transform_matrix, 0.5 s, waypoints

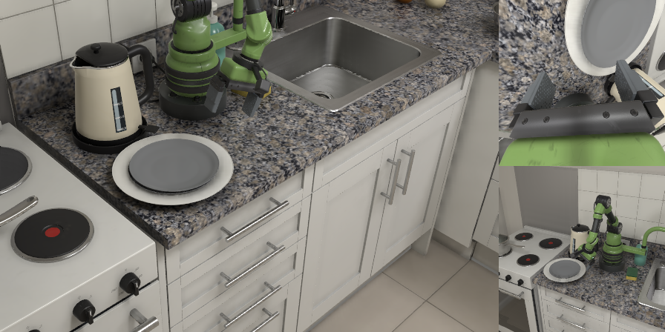R 247 -97 138, -8 -37 -92, -21 -90 38, 94. Camera 1154 -957 886, -57 58 -59, 70 72 3
matrix: 0.974 -0.211 -0.084 0.247 -0.227 -0.900 -0.372 -0.097 0.003 0.382 -0.924 0.138; gripper: 0.094

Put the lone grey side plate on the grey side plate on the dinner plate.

done
